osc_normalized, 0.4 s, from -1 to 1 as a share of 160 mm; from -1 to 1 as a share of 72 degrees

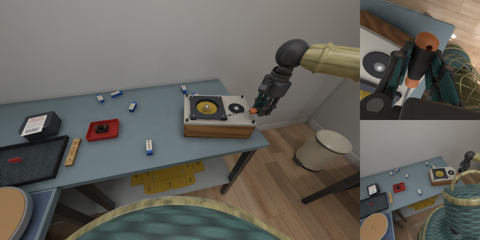R 617 -326 156, -1 0 -100, -96 -27 1, 32. Base. Head 3 46. Camera 131 4 568, 69 4 -72, 6 -100 0

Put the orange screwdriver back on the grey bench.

[0.003, 0.001, 0.012, 0.011, -0.001, 0.611, 1.00, 0.000, 0.000, 0.000, 0.000, 0.000]
